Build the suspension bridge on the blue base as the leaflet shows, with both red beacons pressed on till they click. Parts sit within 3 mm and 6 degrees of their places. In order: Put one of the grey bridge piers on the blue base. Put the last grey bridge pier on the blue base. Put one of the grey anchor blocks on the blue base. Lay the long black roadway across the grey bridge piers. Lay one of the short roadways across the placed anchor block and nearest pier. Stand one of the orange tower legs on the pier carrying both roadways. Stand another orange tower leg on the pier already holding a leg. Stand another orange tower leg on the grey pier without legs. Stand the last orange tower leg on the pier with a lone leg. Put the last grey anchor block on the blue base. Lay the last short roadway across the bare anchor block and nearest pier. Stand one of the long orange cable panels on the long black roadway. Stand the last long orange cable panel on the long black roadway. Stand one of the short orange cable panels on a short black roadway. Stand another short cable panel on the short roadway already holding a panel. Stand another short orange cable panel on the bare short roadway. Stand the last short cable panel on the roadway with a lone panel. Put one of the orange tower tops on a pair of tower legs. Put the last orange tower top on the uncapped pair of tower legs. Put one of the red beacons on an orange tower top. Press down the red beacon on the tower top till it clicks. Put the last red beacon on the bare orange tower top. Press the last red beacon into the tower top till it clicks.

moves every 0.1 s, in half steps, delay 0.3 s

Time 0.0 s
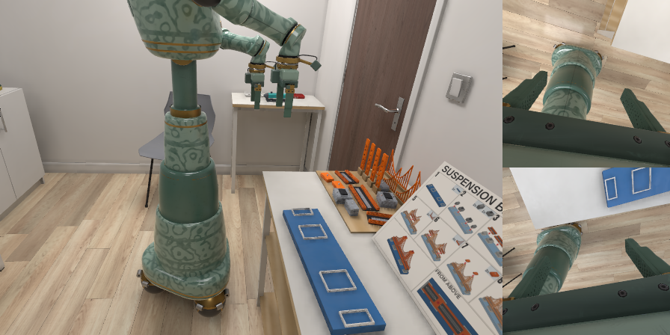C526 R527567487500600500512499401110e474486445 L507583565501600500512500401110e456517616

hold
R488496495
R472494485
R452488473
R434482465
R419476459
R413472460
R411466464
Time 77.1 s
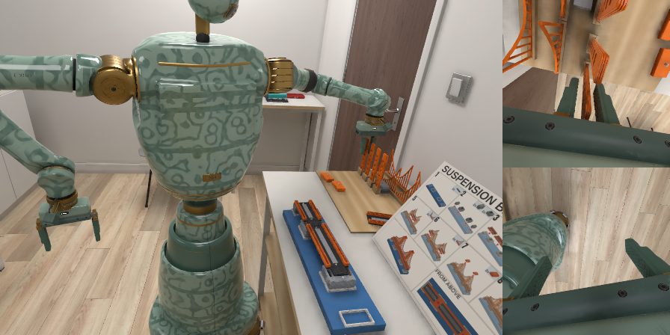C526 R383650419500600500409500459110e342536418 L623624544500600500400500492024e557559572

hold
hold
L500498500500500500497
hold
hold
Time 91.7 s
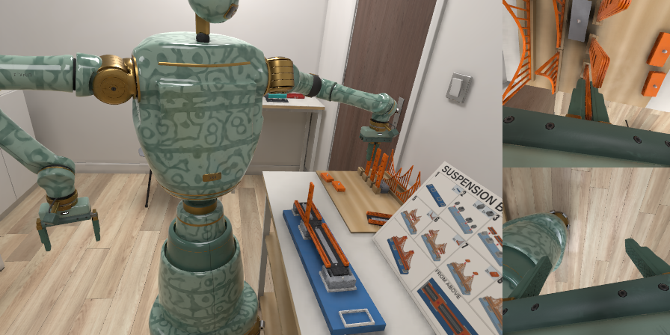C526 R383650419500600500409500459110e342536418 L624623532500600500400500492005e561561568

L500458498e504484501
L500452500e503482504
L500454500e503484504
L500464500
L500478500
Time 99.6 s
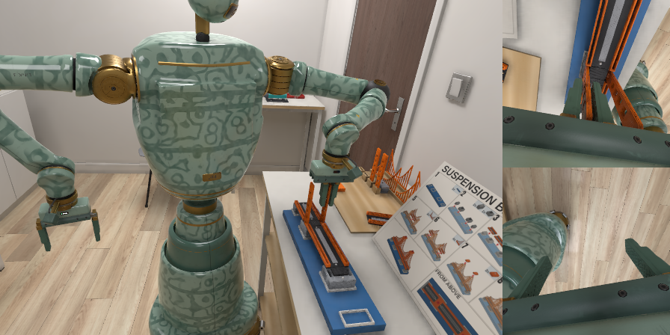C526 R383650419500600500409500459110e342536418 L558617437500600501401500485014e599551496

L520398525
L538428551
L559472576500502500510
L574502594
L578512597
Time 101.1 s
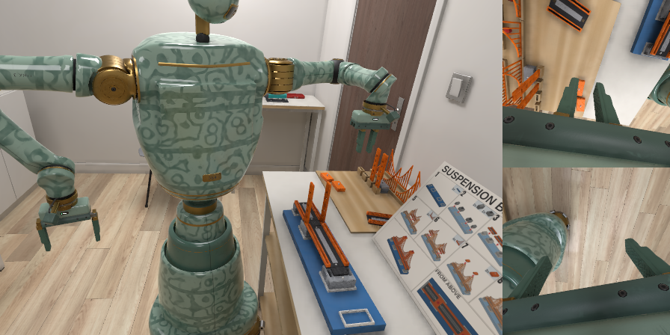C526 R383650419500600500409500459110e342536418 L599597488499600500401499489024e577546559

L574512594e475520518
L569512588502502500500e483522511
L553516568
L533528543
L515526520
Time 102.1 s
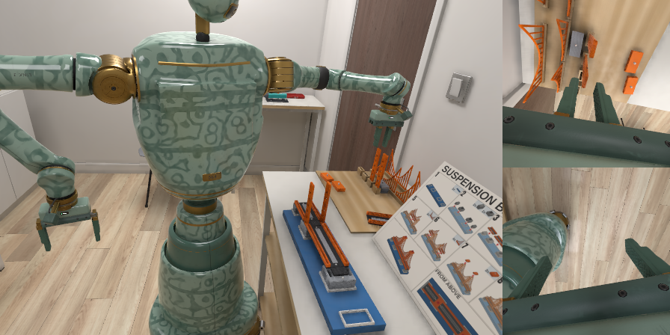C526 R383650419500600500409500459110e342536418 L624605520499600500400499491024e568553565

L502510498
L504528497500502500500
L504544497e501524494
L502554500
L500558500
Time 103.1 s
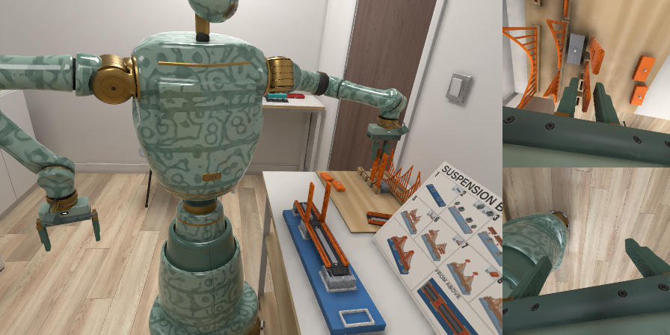C526 R383650419500600500409500459110e342536418 L625620519500600500400500492024e568560564

L500500500
L498500500500500500483
hold
hold
L500498500500500500497
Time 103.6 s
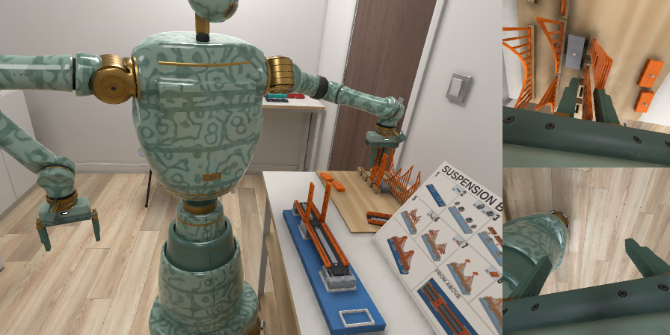C526 R383650419500600500409500459110e342536418 L625625519500600500400500492024e568563564

hold
L500490500
L500478500500500500507
L500468500
L500466500
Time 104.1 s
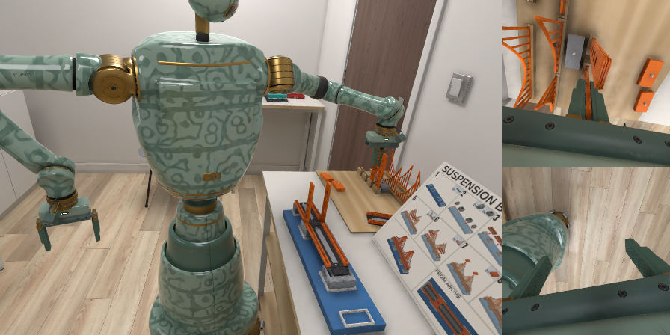C526 R383650419500600500409500459110e342536418 L625625519500600500400500492005e568562564

L500460500
L500454500e501484504
L500452500e502486502
L500458500
L500472500
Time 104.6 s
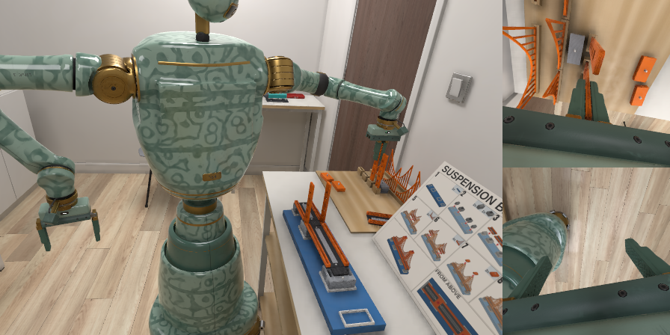C526 R383650419500600500409500459110e342536418 L625616519500600500400500492006e568558565

hold
hold
hold
hold
L498496498
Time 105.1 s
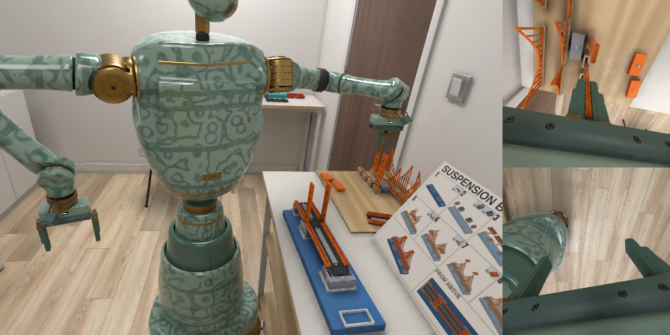C526 R383650419500600500409500459110e342536418 L625609519500600500400500492006e568555565

L492484489
L481472473
L461476444e509482494
L441488420e517484489
L432494406500498500500e523486482
L428494402e532482475
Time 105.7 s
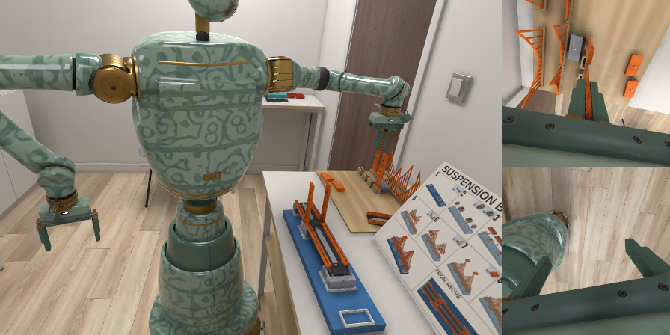C526 R383650419500600500409500459110e342536418 L622605515500600500400500492006e569553565

L427494400498498502500e539484467
L427494400e547482454
L427496398e555484441
L431496398500498500500e559484426
L433494395e561484413
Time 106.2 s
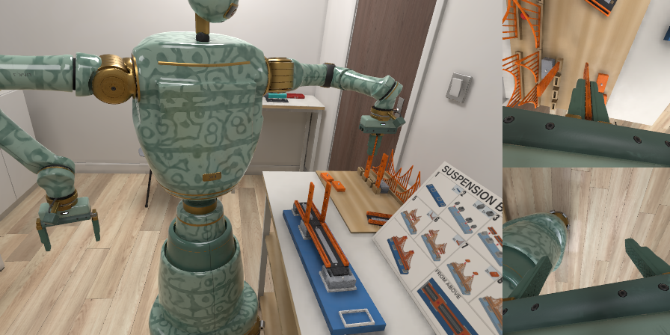C526 R383650419500600500409500459110e342536418 L603603489501600500400501490006e578548557

L435494395498498502500
L436492393
L438494392
L442494390498498500500
L446494389
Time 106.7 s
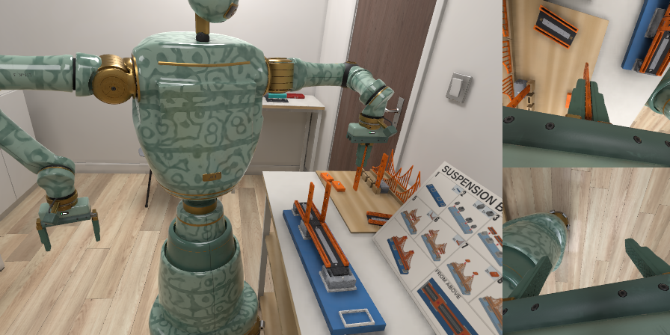C526 R383650419500600500409500459110e342536418 L587602465500600501401500489006e594544534

L448492389498498500500
L449492387e503482370
L451494386498498500500
L455494386
L457492383498498500500
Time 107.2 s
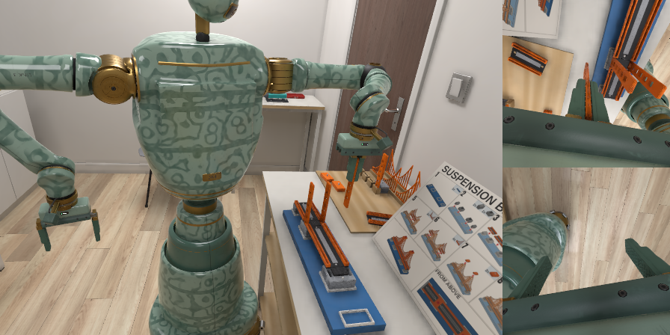C526 R383650419500600500409500459110e342536418 L572601437500600501401500488006e600541500

L457492383
L457492383498498500500
L458496387
L464514402498498498500
L472534426
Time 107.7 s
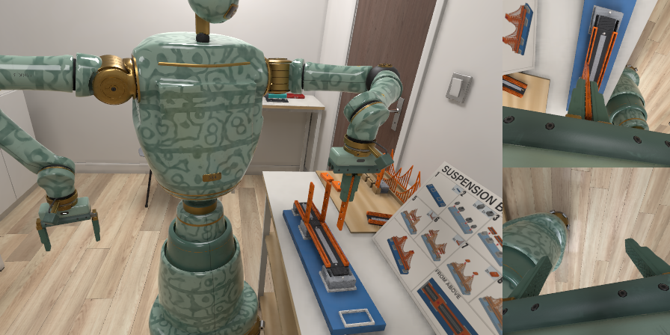C526 R383650419500600500409500459110e342536418 L560599407500600501401500486006e591538469

L485544458
L497542484
L504528497
hold
hold
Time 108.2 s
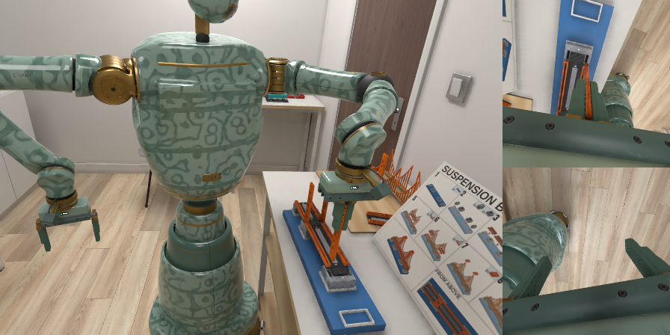C526 R383650419500600500409500459110e342536418 L553606388500600501401500485006e582543454

hold
L500500502
L502506500
L502510500
L500510500
L500508500
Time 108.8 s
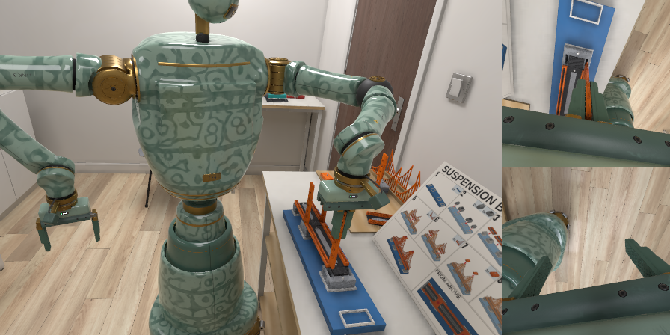C526 R383650419500600500409500459110e342536418 L553608388500600500401500485006e582544454

L500510500
L500510500
L500510500
L500508500
L500510502
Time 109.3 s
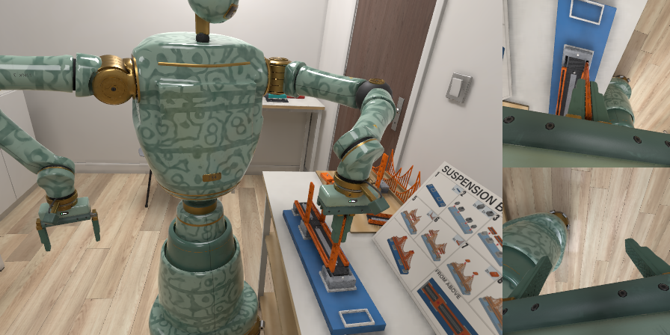C526 R383650419500600500409500459110e342536418 L554612388500600500401500485006e582546454

L500510502
L500510502
L500510500
L500510500
L500508500
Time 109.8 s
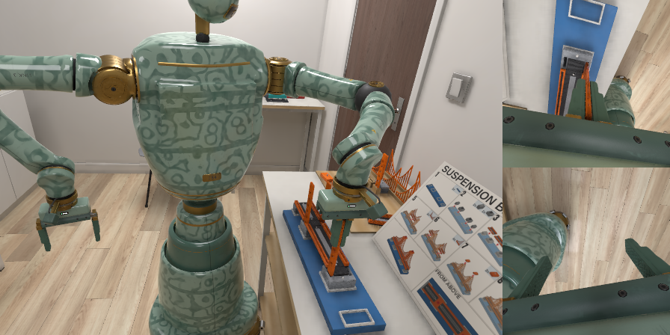C526 R383650419500600500409500459110e342536418 L554614388500600500401500485006e582547454

L500510500
L500510500
L500510502
L500508502
L500510500
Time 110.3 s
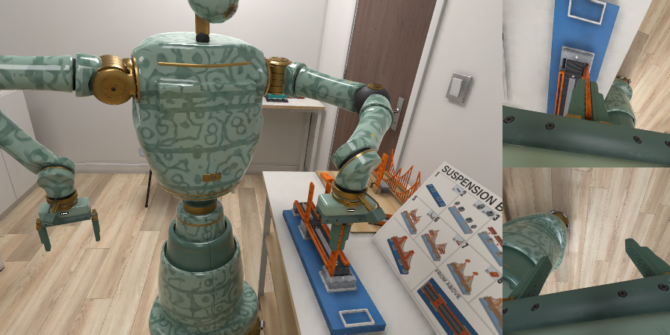C526 R383650419500600500409500459110e342536418 L554617388500600500401500485006e581549453

L500508500
hold
L500500500
hold
hold
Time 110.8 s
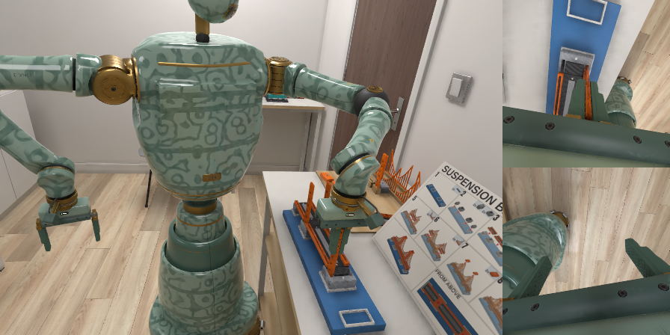C526 R383650419500600500409500459110e342536418 L554619388500600500401500485006e581550453

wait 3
L500500502500500500510
L500500502500500500508
hold
hold
L500490500
L500470500
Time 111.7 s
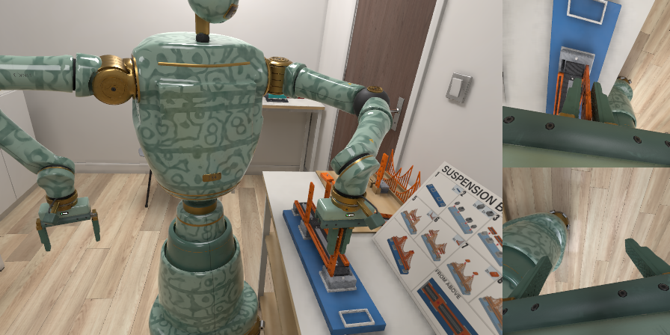C526 R383650419500600500409500459110e342536418 L554619388500600500401500485014e581550453

L500442500
L500414500
L505402507
L514408524
L528434548500502502500
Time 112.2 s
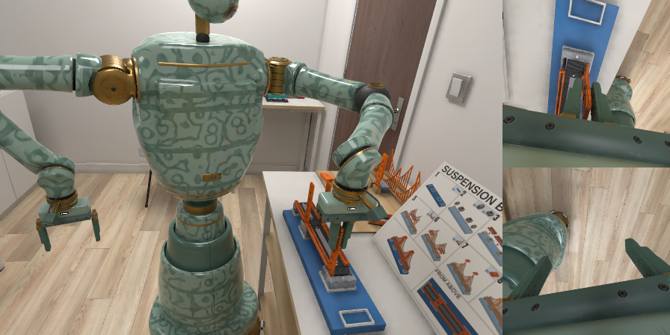C526 R383650419500600500409500459110e342536418 L554608388500600500401500485014e582544454

L547470576
L560494596502502500500
L561506602
L561506602502502500510
L561506602
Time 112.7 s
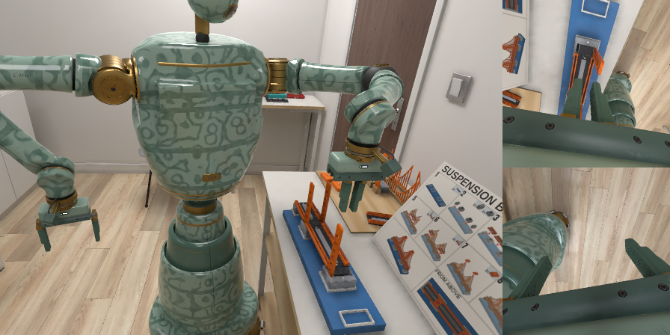C526 R383650419500600500409500459110e342536418 L561594399500600499401500486014e591536469

L563506603
L561508602502502500500
L561508602
L561508602
L561506602502502500500
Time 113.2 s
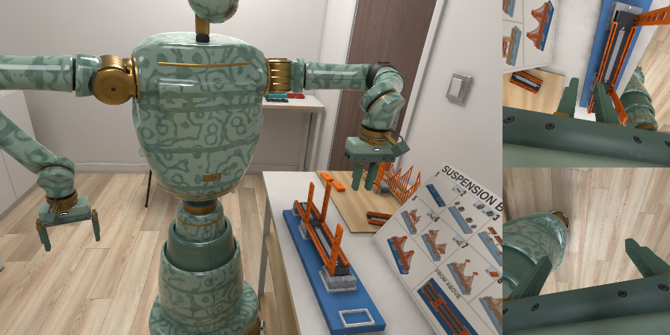C526 R383650419500600500409500459110e342536418 L578596428500600499401500488024e599539497

L563506603
L563506603
L561506604502502500500
L561506602
L561506602
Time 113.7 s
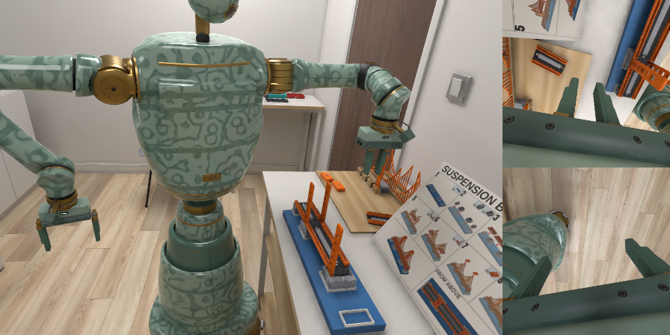C526 R383650419500600500409500459110e342536418 L594597454500600500401500489024e596543527

L561506602500502500500e458516578
L561506600e456520570
L561506600502502500500e460518555
L561504600e465514544
L558506598e466516540
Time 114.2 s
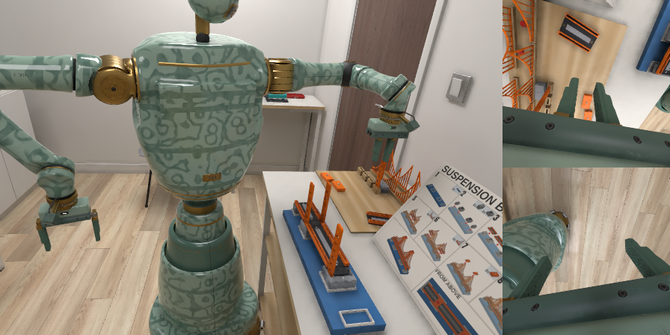C526 R383650419500600500409500459110e342536418 L608599477499600499400499491024e585547548

L555506590e471514531
L547510578500502498500e479514522
L530520550
L514524524
L505516507502500500500
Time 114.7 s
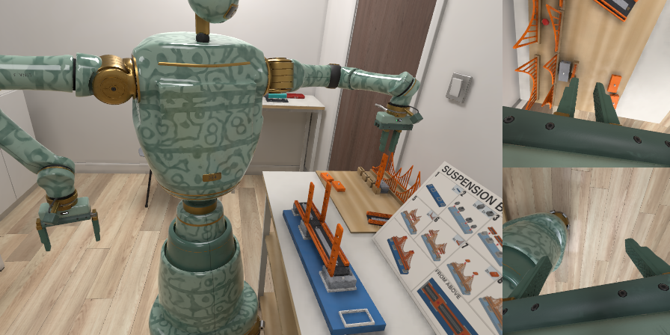C526 R383650419500600500409500459110e342536418 L623601502499600500400499491024e577551558

hold
hold
hold
hold
hold
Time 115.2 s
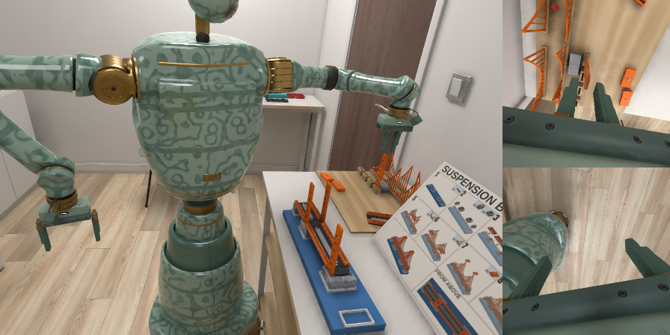C526 R383650419500600500409500459110e342536418 L626605507499600500400499492024e576552559

L500498498
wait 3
L496518503
L496536503500498500500
L496550503e494520501
L498556502
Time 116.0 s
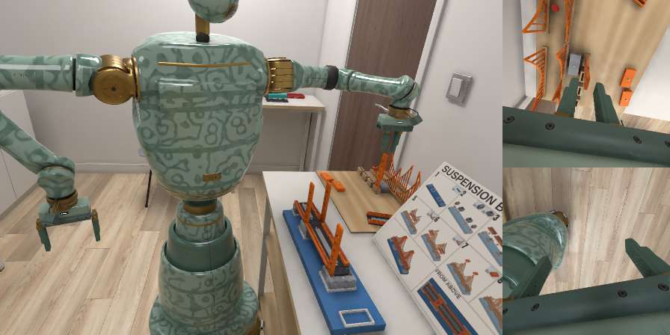C526 R383650419500600500409500459110e342536418 L626605507500600500400500492024e576552559

L500558502
L500556500
L498546500
L498534500e498516498
L500518500e496512501
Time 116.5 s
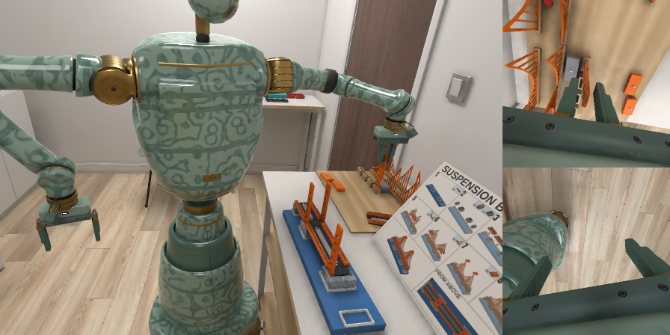C526 R383650419500600500409500459110e342536418 L626619507499600500400499491024e576555558

L500506500e498506500
Le498498502
L500500500500500500483
L500498500
hold
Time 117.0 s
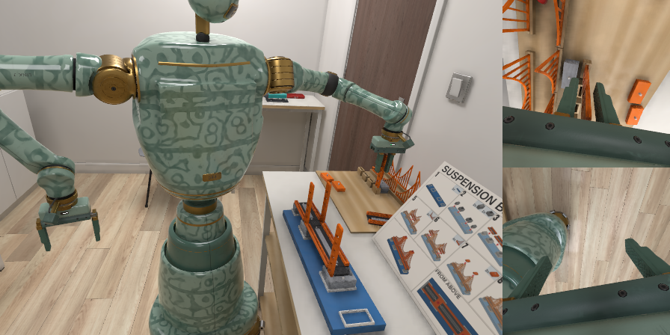C526 R383650419500600500409500459110e342536418 L626625507500600500400500491024e576557558

L498500500500500500497
L500498500
L500486500
L500472500500500500507
L500466500
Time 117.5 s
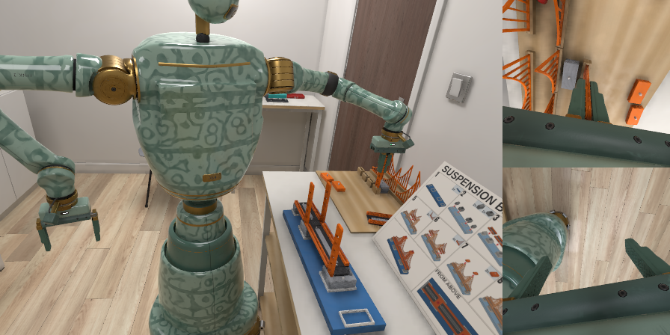C526 R383650419500600500409500459110e342536418 L626625507500600500400500492006e576557558

L500464500
L500458500
L500452500e497494505
L498454500
L500462500
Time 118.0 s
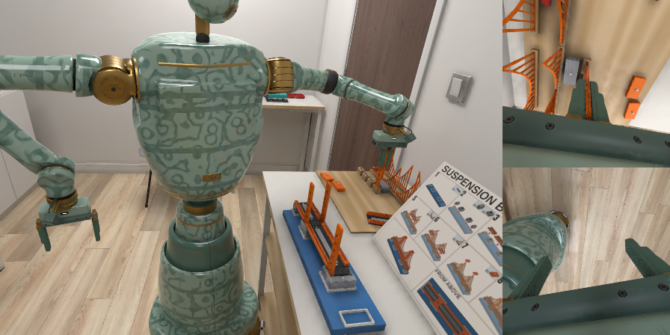C526 R383650419500600500409500459110e342536418 L626616507500600500400500491006e576554559

L500478500
hold
hold
hold
hold
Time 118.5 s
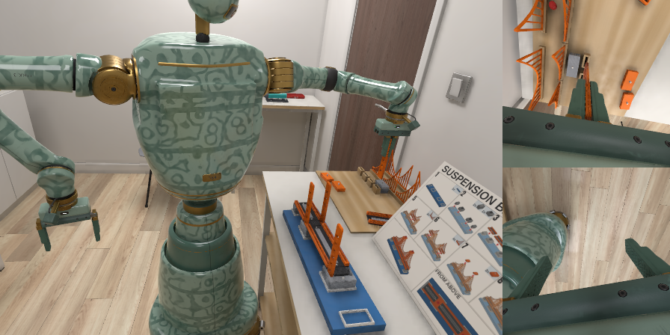C526 R383650419500600500409500459110e342536418 L626608507500600500400500491006e576553559

L489498482
L477496457
L465494431
L456492412e529490465
L450490403500498500500e538490457
L447490397e542486449
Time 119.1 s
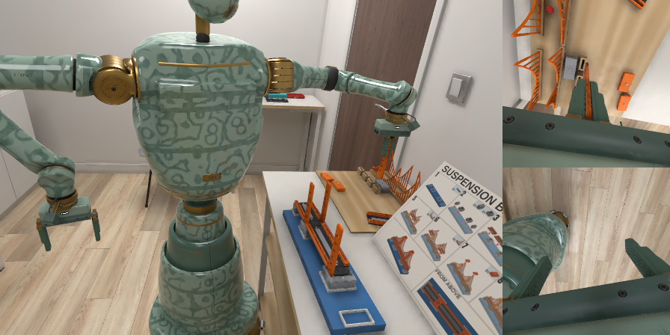C526 R383650419500600500409500459110e342536418 L623608501500600501400500491006e578551557

L447492397498498502500
L447492397
L447490397498498500500
L447490397
L447490397
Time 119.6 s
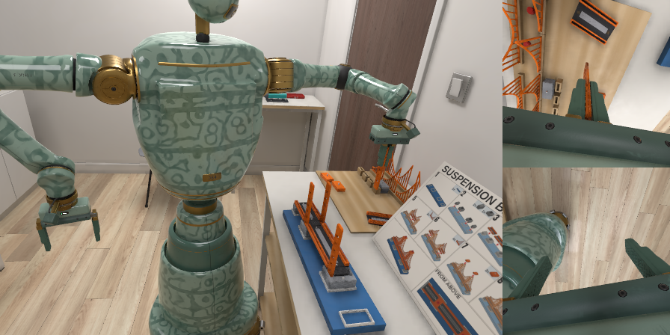C526 R383650419500600500409500459110e342536418 L608606473500600501401500490006e589547542

L447490397498498500500
L447490397
L447490397e518480396
L447490397e510476387
L447490397498498500500
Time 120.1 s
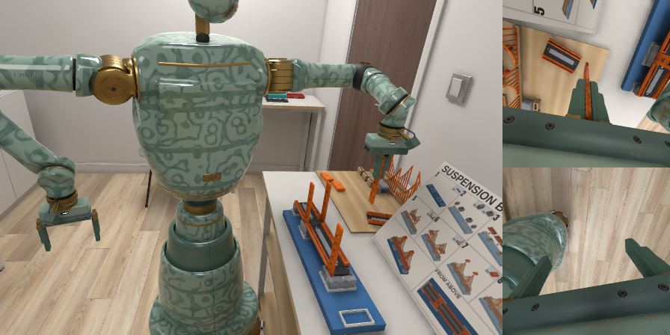C526 R383650419500600500409500459110e342536418 L596604449500600500401500488006e598542518

L447490399
L447490397498498500500
L447490397
L447490397500498500500
L447490399
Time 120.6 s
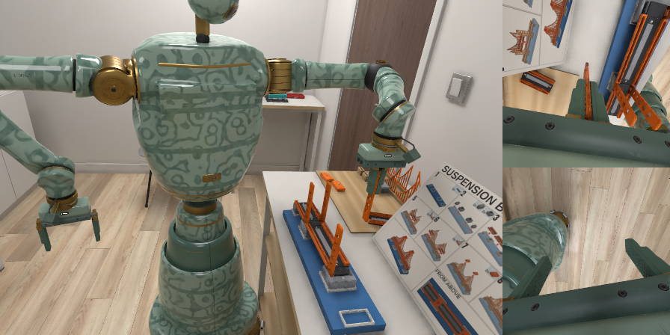C526 R384650419500600500409500459110e342536418 L582601422500600500401500487006e598537489

L450494401498498500500
L458514418
L470536438
L487544468
L498540490
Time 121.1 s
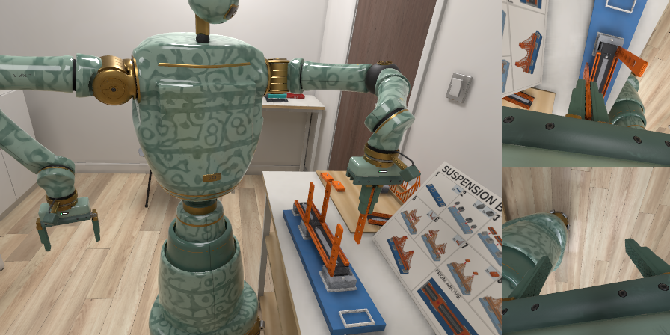C526 R383650419500600500409500459110e342536418 L568600396500600501401500485006e588536462

L502524502
L502508502
hold
hold
hold
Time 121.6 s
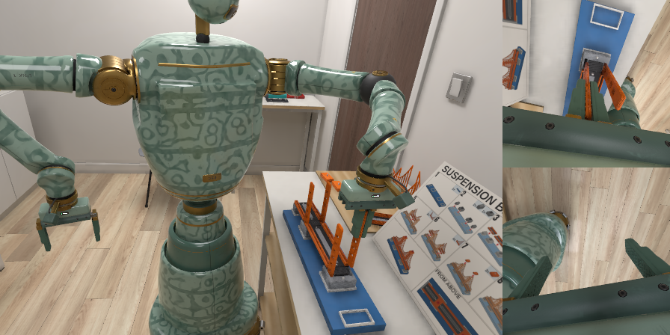C526 R384650419500600500409500459110e342536418 L565608390500600500401500485006e585541458

hold
L501500504
hold
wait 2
L500500500
L502504500502500500500
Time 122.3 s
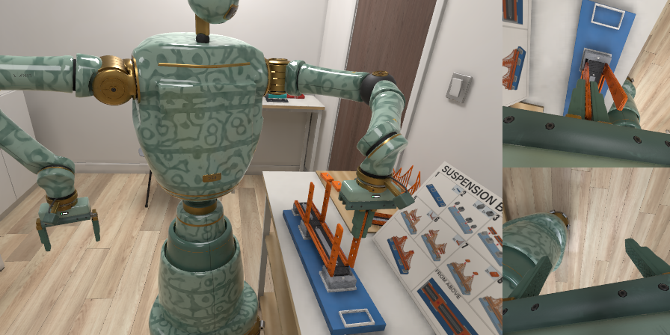C526 R383650419500600500409500459110e342536418 L565609390500600500401500485006e586541458

L502508500
L502510500
L500510500
L500508500
L500508500
L500508500
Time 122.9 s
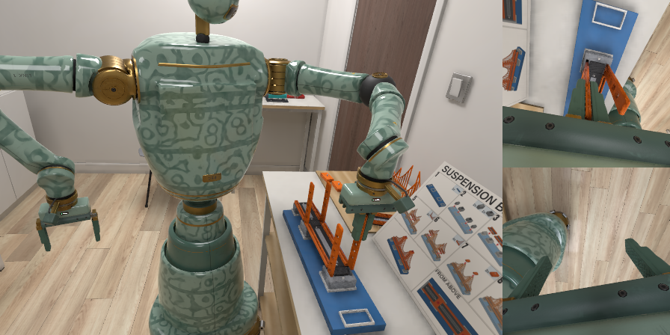C526 R383650419500600500409500459110e342536418 L566611390500600501401500485006e585542458

L498510500
L500510502
L500510502
L500508502
L500510500500500500500
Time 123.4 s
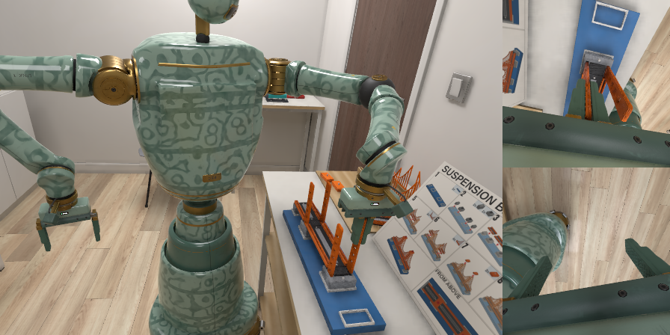C526 R383650419500600500409500459110e342536418 L566614390500600501401500485006e585544457

L500510500
L500510500
L500510502
L500510502
L500510500
